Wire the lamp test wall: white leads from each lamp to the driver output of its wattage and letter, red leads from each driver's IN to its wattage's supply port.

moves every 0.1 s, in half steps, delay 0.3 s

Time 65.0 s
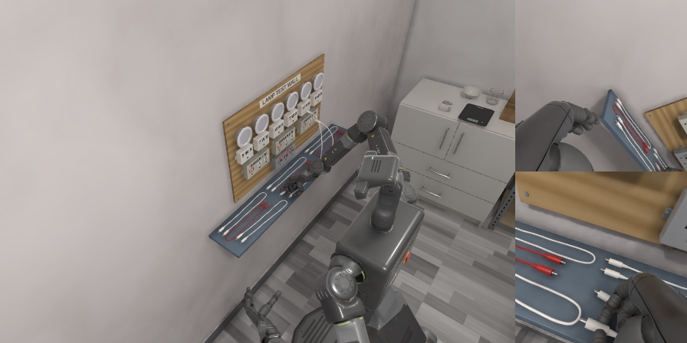C543 R522813542477590464423505564000t518534606i519555608m507545562r490543556l478542550e603710541 L487786402532506595590468472096t515512623i521394624m504394625r487393622l472396602e556767304

R495428486468546497500t500507497i503489492l500499501e490426464
R497430486468546497500t500506497e486424457
R496444490474536497500t500508496i503488491e490440464
R496462492482524497500t500507497i503489492l501500500e493462476
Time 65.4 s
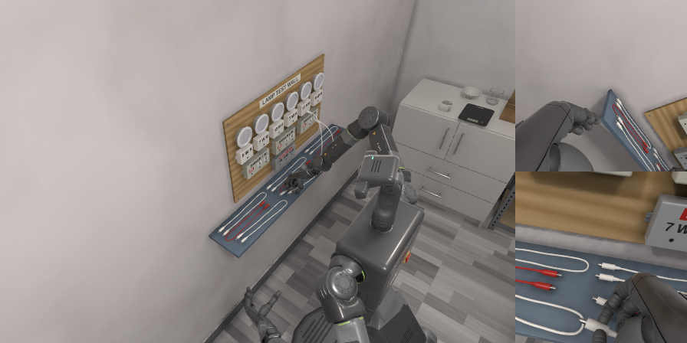C543 R522805541470586458436515576000t518534606i519555608m507545562r490543556l478542550e602702538 L487786402532506595590468472096t515512623i521394624m504394625r487393622l472396602e556767304

R496476496488518497500t500506497e501478486
R496476498488516499500e505482488
R498476498488516499500e507484488
R498474496488516499500e511484488
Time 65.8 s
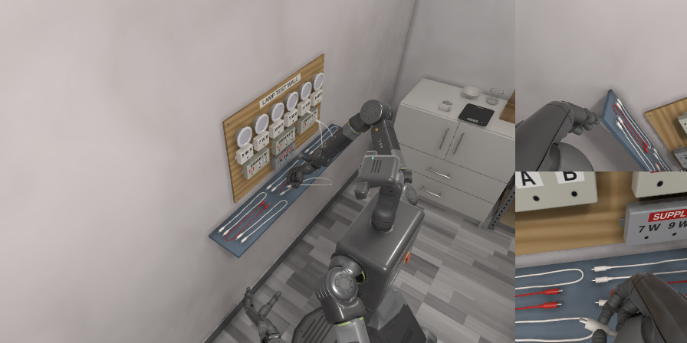C543 R521794538460579453457530585000t518534606i519555607m507545562r490543556l478542551e601690531 L487786402532506595590468472096t515512623i521394624m504394625r487393622l472396602e556767304

R494464496484524497500e516484491
R492456494476532497500e532492497
R488450495470540497500e546506510
R484452499468544497500t500507497i503488491e549524520
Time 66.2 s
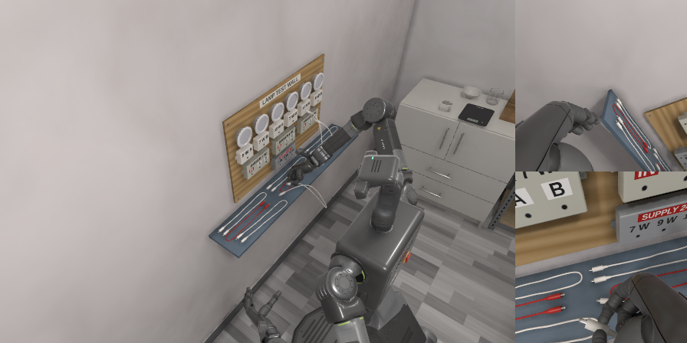C543 R520789537455575452466536587000t518534606i519555607m507545562r490543556l478542551e602687529 L487786402532506595590468472096t515512623i521394624m504394625r487393622l472396602e556767304

R476454509466548496500t500505498i503489492e535532524
R467464517466548496500t500508496i503487490e517538525
R459472526466548496500t500510495i503486488e497540524
R452482534466548496500t501512494i504484487e477532519
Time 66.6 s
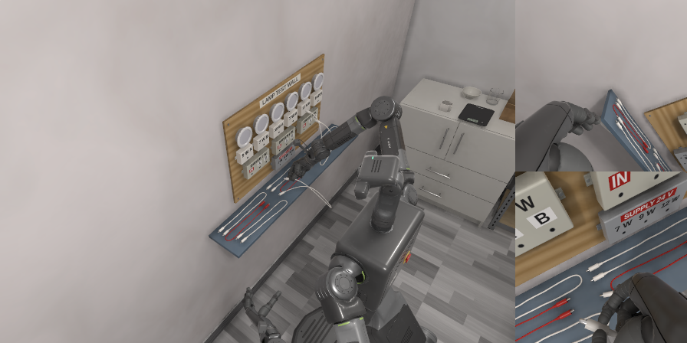C543 R519781536446569451485549586000t518534606i519555607m507545562r490543556l478542551e610688530 L487786402532506595590468472096t515512623i521394624m504394625r487393622l472396602e556767304

R448488540466550496500t500511495i503485488
R444494544466548498500t501512494i503484487
R448498542470542499500t501514493i504483486
R456500534476534499500t501516492i504481484
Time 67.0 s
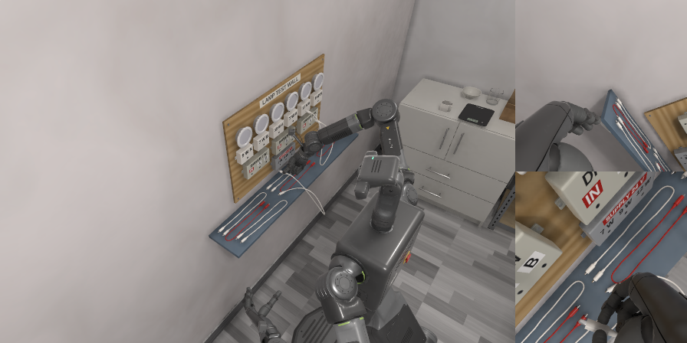C543 R511773540431559458516569571000t517534606i519555607m507545562r490543556l478542551e610695535 L487786402532506595590468472096t515512623i521394624m504394625r487393622l472396602e556767304

R473500523486522499500t502517491i505481483
R487500511
Rt501513494i504483486
R500500502500500500500t500508497i503487490m500501499r500501499l500501499
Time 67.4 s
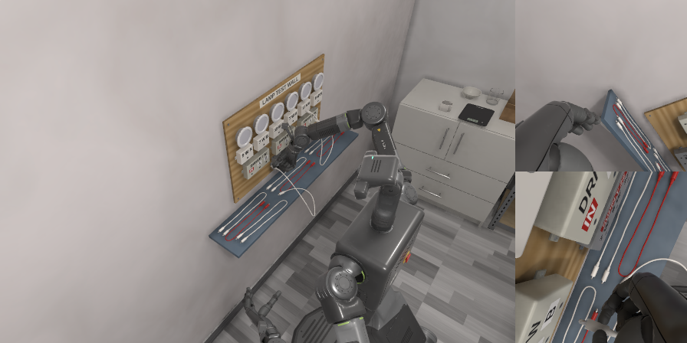C543 R500772548421553467534581548000t517534606i519555607m507545562r490543556l478542551e601698536 L487786402532506595590468472096t515512623i521394624m504394625r487393622l472396602e556767304

Rt500505498i503489492
hold
Rm500500501l500499500
hold
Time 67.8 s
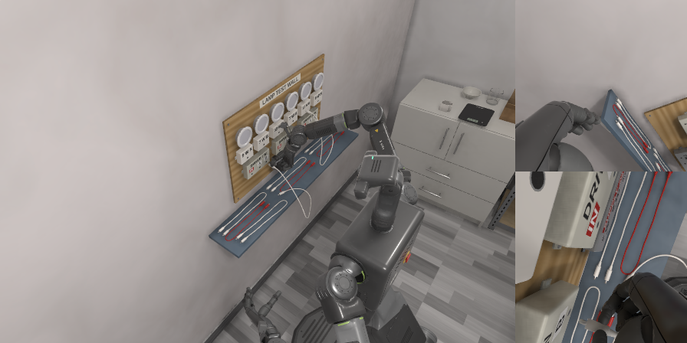C543 R499772549420552470536582544000t517534606i519554607m507545562r490543556l478542551e599698536 L487786402532506595590468472096t515512623i521394624m504394625r487393622l472396602e556767304

hold
hold
hold
hold
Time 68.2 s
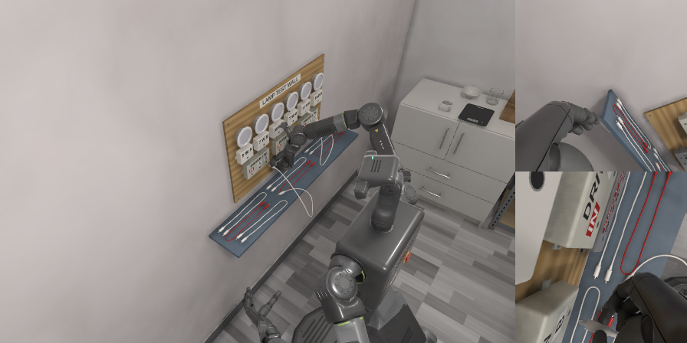C543 R499772549420552470536582544001t517534606i519555607m507546562r490544555l478542550e599698536 L487786402532506595590468472096t515512623i521394624m504394625r487393622l472396602e556767304

hold
R496498508498506496500
R493496516496512494500
R489496518
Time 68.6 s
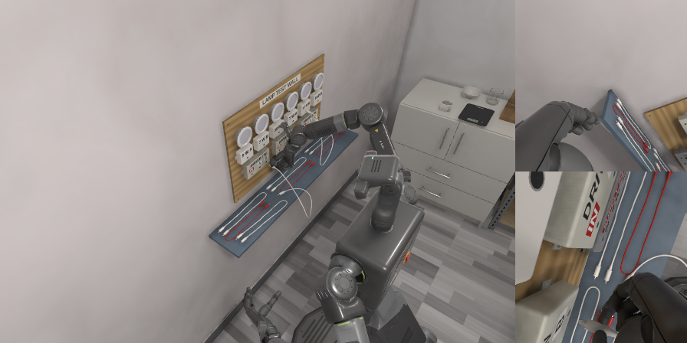C543 R499772549420552470536582544001t517534606i519555607m507546563r490544555l478542550e599698536 L487786402532506595590468472096t515512623i521394624m504394625r487393622l472396602e556767304

R487498515498506498500
R487500511500504500500
R491498512502506502500
R496498508506510504500
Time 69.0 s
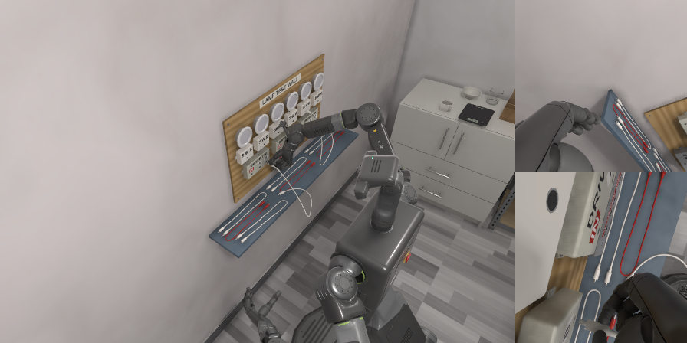C543 R498772552420554473541582541001t517534606i519555607m507546563r490544555l478542550e597698535 L487786402532506595590468472096t515512623i521394624m504394625r487393622l472396602e556767304

R496498508508512506500t501508497i503487490r500499501l501500501e504494498
R492498508t502510496i504485488e504502502
R487496511502504504500t502512494i504484486e502512506
R483494515t502514493i504482485
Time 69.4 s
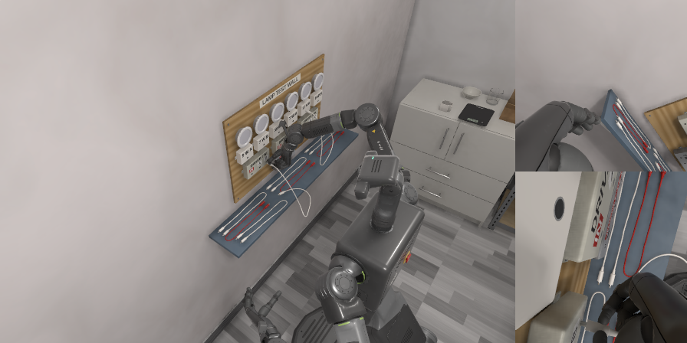C543 R497772553418553478542581541001t516534607i519555607m507546563r490544555l478542550e595698534 L487786402532506595590468472096t515512623i521394624m504394625r487393622l472396602e556767304

R481494517t503516492i505481484
R483492515t504517492i505480483
R485492513i505480482
hold
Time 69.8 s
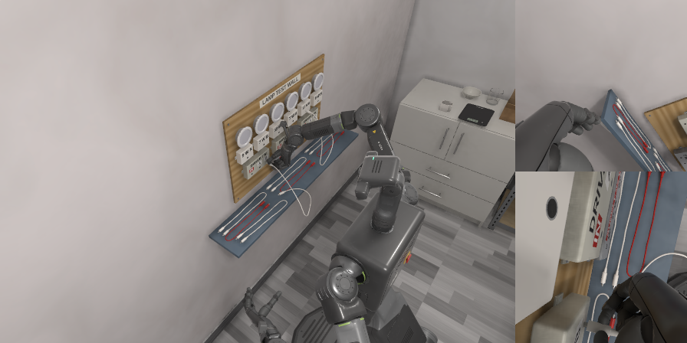C543 R495772554417552481542581541001t515534606i519555607m507546563r490543556l478542551e595699535 L487786402532506595590468472096t515512623i521394624m504394625r487393622l472396602e556767304

hold
hold
hold
R498496502
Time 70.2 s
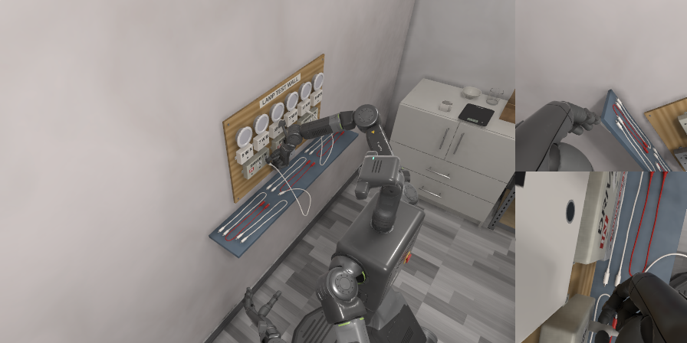C543 R494772555417552481542581540001t515535606i519555607m507546563r490543556l478542551e594699535 L487786402532506595590468472096t515512623i521394624m504394625r487393622l472396602e556767304

R504498496
R506498496
hold
hold
R502498498
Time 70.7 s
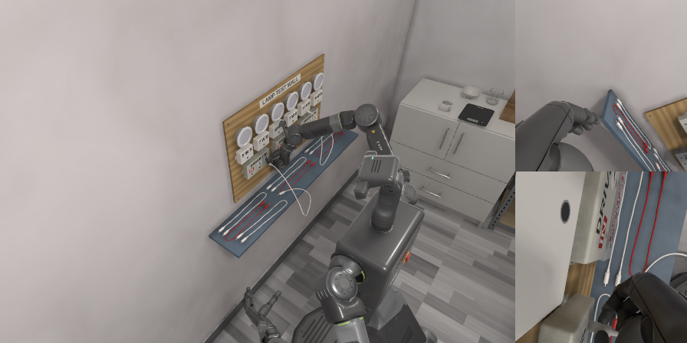C543 R494772555416551481541582541001t515535606i519555607m507546563r490543556l478542551e595699535 L487786402532506595590468472096t515512623i521394624m504394625r487393622l472396602e556767304

hold
Rt502508497i502489492
Rt499500500i500499500
Rt500499500i500501500
Rt500498500i499501500
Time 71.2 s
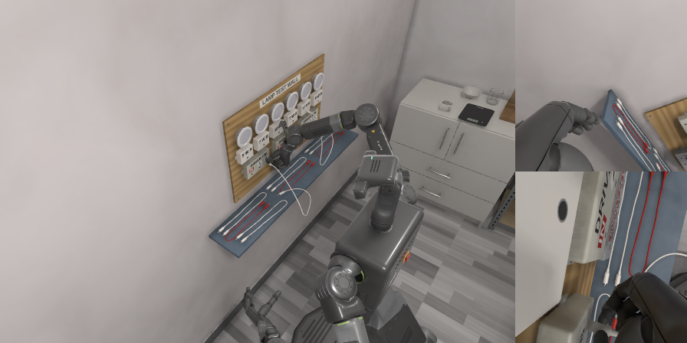C543 R495772554416551481541582541001t516534606i519554607m507546563r490543556l478542551e595699535 L487786402532506595590468472096t515512623i521394624m504394625r487393622l472396602e556767304

Rt500497500i499502499
Rt500497500i499503499
Rt500495500i499508499m500499504r500498503l500499503
Rt501498499i499507500m500499506r500497504
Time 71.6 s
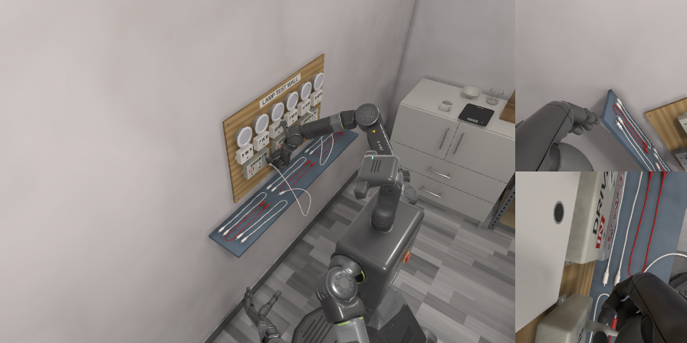C543 R495771554416551481541582541003t516533607i519556608m507546563r490543556l478542551e595698535 L487786402532506595590468472096t515512623i521394624m504394625r487393622l472396602e556767304

Rt501500500i499504501m500500506r500498506l501498506
Rt501502500i500501501m500500506
R512494503m500499505l500500503
R532484501m500499504r500500502l500500502
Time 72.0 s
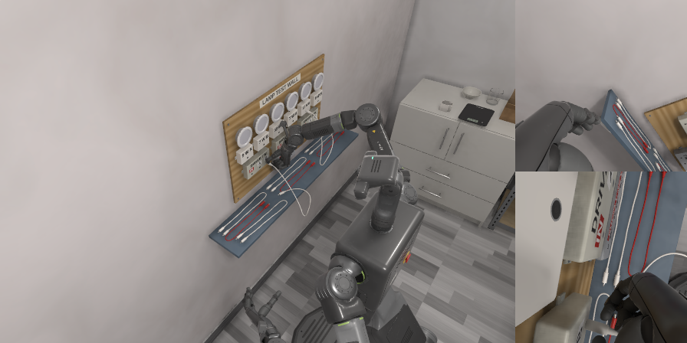C543 R495771554416551481541582541011t516528606i518563607m507545566r490541559l478541553e595698535 L487786402532506595590468472096t515512623i521394624m504394625r487393622l472396602e556767304

R563480489r500500502l500500502
R590484462r500500502
R598504446506492498500r500500502
R584530448518476495500
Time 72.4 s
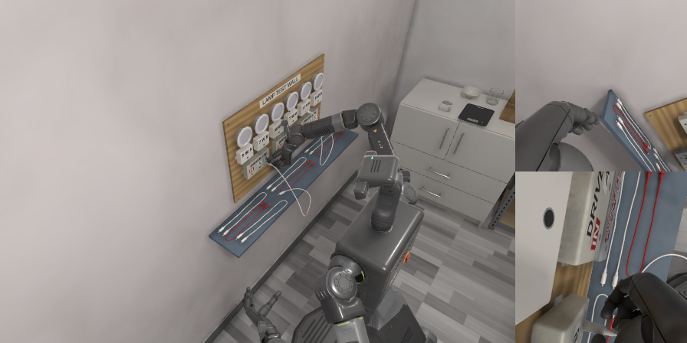C543 R497770554416551481541582541009t517530606i518564608m507544573r490540563l478540558e598697535 L487786402532506595590468472096t515512623i521394624m504394625r487393622l472396602e556767304

R566558461530462493500e538496498
R549574470536454492500e526520511
R543584476538452492500e525546525
R541586478540452492500e521552527
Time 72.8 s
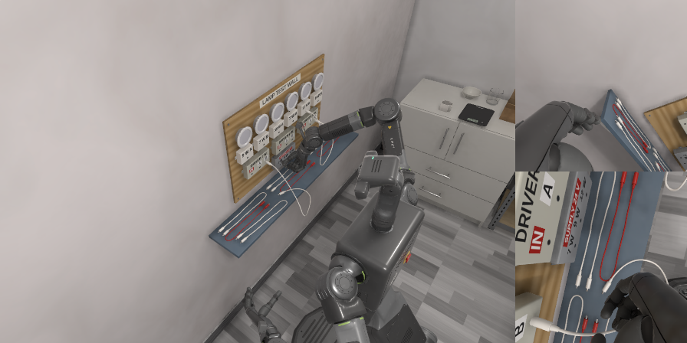C543 R513769547417552480540580544009t517530606i518564608m507544574r490540565l479539559e613692533 L487786402532506595590468472096t515512623i521394624m504394625r487393622l472396602e556767304

R539580482542450492500e513548523
R531574485542450492500e501542518
R516570497542450492500e489540518
R500562510540452494500
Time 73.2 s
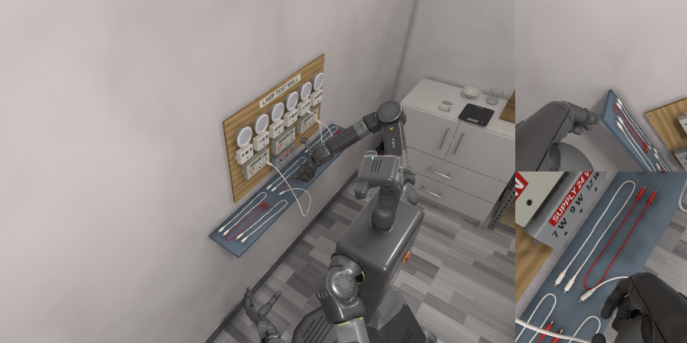C543 R523784540427562470526564572009t517530606i518564608m507544574r490540566l479539559e618699537 L487786402532506595590468472096t515512623i521394624m504394625r487393622l472396602e556767304

R481554525540452494500
R464544538542452494500
R450536550542452492500
R439530557540452492500
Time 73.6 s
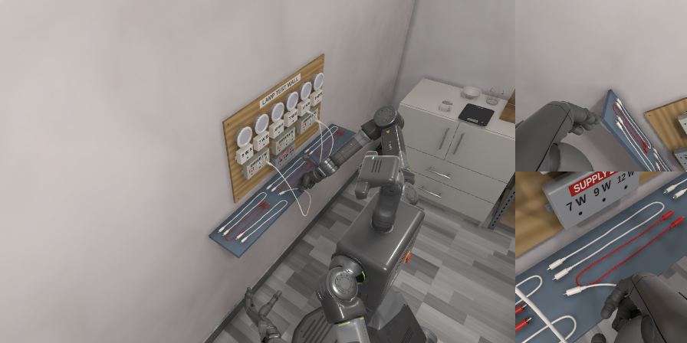C543 R529801538443576468497537593009t517530606i518564608m507544574r490540566l479539559e617706540 L487786402532506595590468472096t515512623i521394624m504394625r487393622l472396602e556767304

R439522557536456494500
R448516548530464495500e464526504
R467510533520478497500
hold
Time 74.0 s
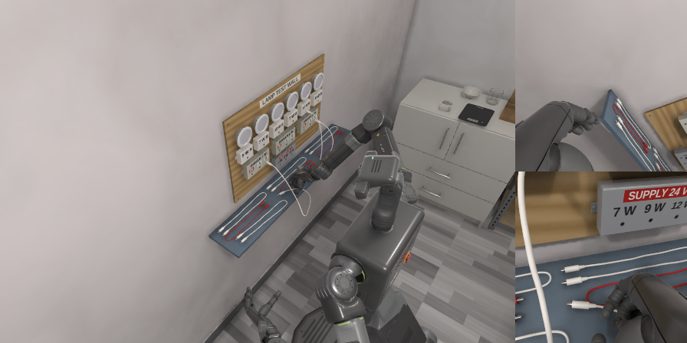C543 R523808546455585473471515595009t517530606i518564608m507544574r490540566l479539559e606711542 L487786402532506595590468472096t515512623i521394624m504394625r487393622l472396602e556767304

R496500506
R498498502500500502500
hold
hold
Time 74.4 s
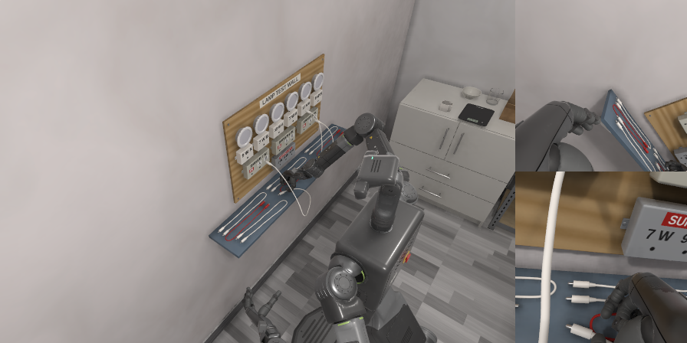C543 R515812554464591480452500587009t517530606i518564608m507544574r490540566l479539559e601714542 L487786402532506595590468472096t515512623i521394624m504394625r487393622l472396602e556767304

R486512493500498500500e476502497
R475522487500494500500e446496490
R469530483e429490483
R478522489500496500500e439486481
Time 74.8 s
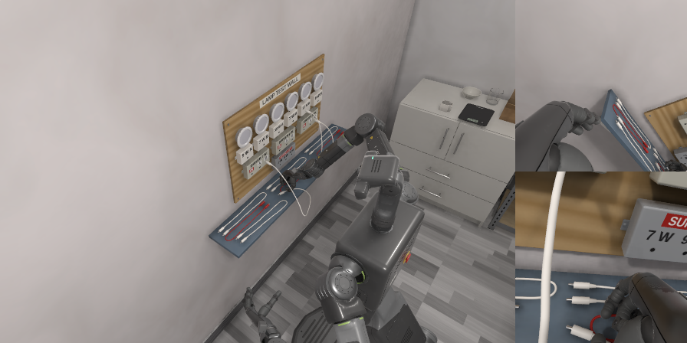C543 R514811554463591480451500587009t517530606i518564608m507544574r490540566l479539559e601715542 L487786402532506595590468472096t515512623i521394624m504394625r487393622l472396602e556767304

Re466492489
R498502500
hold
hold
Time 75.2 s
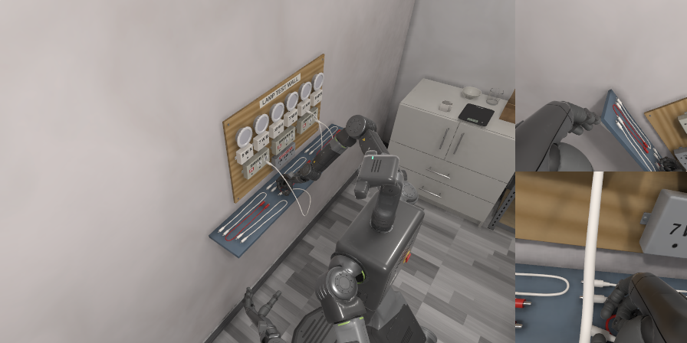C543 R510816551464591478449500586009t517530606i518564608m507544574r490540566l479539559e590714540 L487786402532506595590468472096t515512623i521394624m504394625r487393622l472396602e557767304

hold
R508478506e518486501
R518454511e542472502
R536432512e566458501
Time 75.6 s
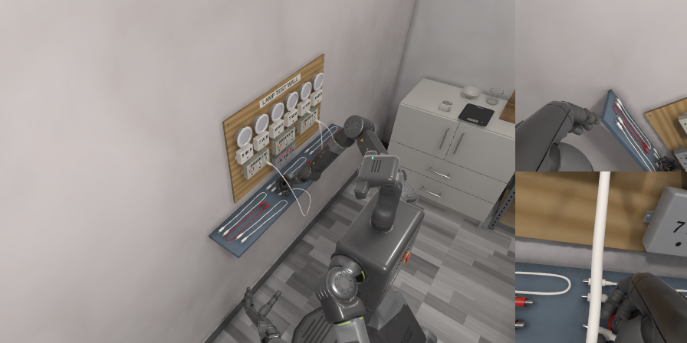C543 R510816551463591478448499586009t517530606i518564608m507544574r490540566l479539559e589713539 L487786402532506595590468472096t515512623i521394624m504394625r487393622l472396602e556767304

R550428506e582456500
R568436495e596462498
R581452484e604472497
R587464476e603478491
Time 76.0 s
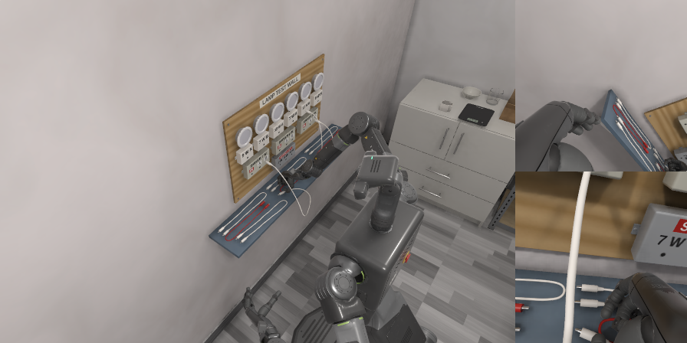C543 R513809552463591479449499586009t517530606i518564608m507544574r490540566l479539559e596709539 L487786402532506595590468472096t515512623i521394624m504394625r487393622l472396602e556768304

R589468476e599476482
R589466476e597474474
R587468476e594472468
R577470479e582474466
